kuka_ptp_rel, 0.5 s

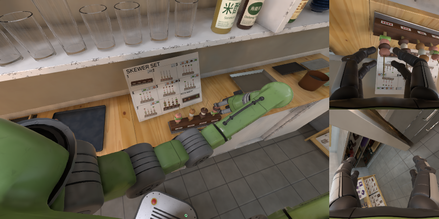R joints 47 -13 46 91 82 131 -17, 215 -616 100, -44 -61 -66, -1 74 -67, 126, tips 18 -74 147, 18 74 147, -18 74 147, -18 -74 147. L joints -44 46 18 52 84 146 107, 595 -104 149, 39 41 -82, -73 68 -1, 36, tips 18 26 146, 18 -26 147, -18 -26 146, -18 26 147. Torso joints 674. Base. Head 19 52. Camera 104 22 663, 57 21 -79, 33 -94 0

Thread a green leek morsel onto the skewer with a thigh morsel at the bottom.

R: PTP_REL {A1 -0.19, A2 -0.06, A3 0.09, A4 -0.01, A5 -0.24, A6 0.15, A7 -0.02}
L: PTP_REL {A1 -4.51, A2 -26.71, A3 18.19, A4 23.01, A5 -4.23, A6 6.94, A7 -15.11}
L: GRIP(30.6)
L: SET_thumb({thumb_x 0.0, thumb_y -0.6, thumb_z -0.2})
L: SET_index({index_x 0.0, index_y 0.6, index_z -0.1})
L: SET_middle({middle_x 0.0, middle_y 0.7, middle_z -0.1})
L: SET_ring({ring_x 0.0, ring_y 0.6, ring_z -0.3})
